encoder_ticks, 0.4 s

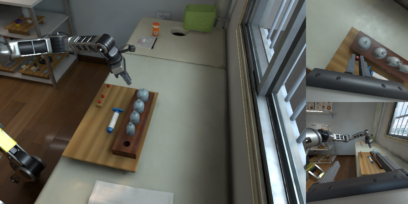R joints 42 26 -10 98 -61 87 -60, 423 -90 981, -17 98 -7, 95 18 25, 110. L joints 52 65 -33 84 -123 90 37, 513 515 830, 36 22 -91, 53 -85 1, 12. Torso joints 242. Base. Camera 942 -212 1510, -28 66 -69, 90 43 5
2526,2340,1934,3162,1350,3043,1362,110,2644,2793,1676,3006,644,3074,2475,12,242,0,0,2048

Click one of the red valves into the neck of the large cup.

2526,2340,1935,3162,1350,3043,1361,110,2770,2679,1635,2824,573,3069,2374,0,242,0,0,2048
